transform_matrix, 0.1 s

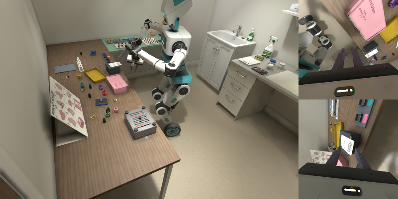R 532 -149 111, 71 40 -57, -53 -22 -82, 56. L 427 170 180, 6 -50 -86, 97 -16 17, 27. Base. Camera 515 1511 953, -14 -76 -64, -99 14 5
right matrix: 0.452 -0.533 0.715 0.532 -0.890 -0.218 0.401 -0.149 -0.058 -0.817 -0.573 0.111; gripper: 0.056
left matrix: 0.225 0.972 0.065 0.427 0.851 -0.164 -0.499 0.170 -0.474 0.167 -0.864 0.180; gripper: 0.027
base: 0.000 0.000 0.000

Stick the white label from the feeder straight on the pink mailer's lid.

right matrix: 0.453 -0.533 0.715 0.544 -0.890 -0.217 0.401 -0.141 -0.058 -0.818 -0.573 0.102
